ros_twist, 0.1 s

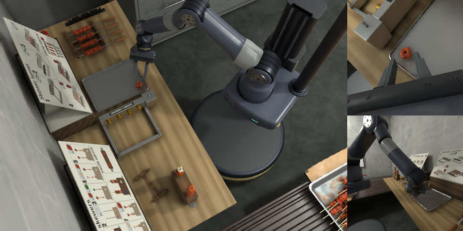R 304 -467 55, 62 32 -71, 46 -89 -1, 37. Base. Camera 904 178 1621, -31 -23 -92, -62 78 2

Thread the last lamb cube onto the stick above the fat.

twist: {linear: {x: 0.067, y: 0.028, z: -0.066}, angular: {x: 0.01, y: 0.00, z: 0.04}}
gripper: {position: 0.037}
cmd_vel: {linear: {x: 0.000, y: 0.000}, angular: {z: 0.00}}
